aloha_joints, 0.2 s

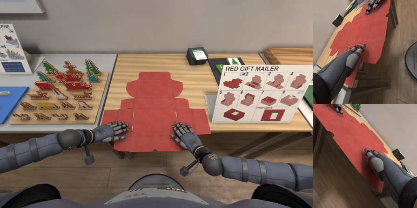R joints 19 54 -84 122 -28 -52 79, 343 -136 766, 23 5 -97, 88 41 23, 30, tips 56 104 74, 27 143 98, 4 154 102, -18 143 100, -40 123 85. L joints 17 70 -64 120 36 -29 12, 348 228 788, 3 3 -100, -64 76 0, 31, tips 55 -104 75, 27 -143 97, 4 -156 99, -17 -145 97, -39 -121 88. Torso joints 748. Base. Head 0 56. Camera 121 0 1448, 57 0 -82, 0 -100 0
[0.300, 1.221, -1.123, 2.102, 0.625, -0.504, 0.204, 0.32, 0.055, -0.104, 0.075, 0.027, -0.143, 0.097, 0.004, -0.156, 0.099, -0.017, -0.145, 0.097, -0.039, -0.121, 0.088, 0.327, 0.943, -1.458, 2.125, -0.497, -0.902, 1.383, 0.31, 0.056, 0.104, 0.074, 0.027, 0.143, 0.098, 0.004, 0.154, 0.102, -0.018, 0.143, 0.100, -0.040, 0.123, 0.085, 0.748, 0.000, 0.000, 0.000, 0.000, 0.969]

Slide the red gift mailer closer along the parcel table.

[0.328, 1.236, -1.123, 2.141, 0.662, -0.572, 0.199, 0.25, 0.056, -0.103, 0.075, 0.026, -0.141, 0.099, 0.007, -0.144, 0.111, -0.018, -0.144, 0.097, -0.040, -0.122, 0.086, 0.350, 0.957, -1.462, 2.166, -0.417, -0.932, 1.334, 0.25, 0.056, 0.104, 0.074, 0.027, 0.141, 0.099, 0.006, 0.144, 0.111, -0.017, 0.144, 0.098, -0.040, 0.123, 0.085, 0.747, 0.000, 0.000, 0.000, 0.001, 0.969]
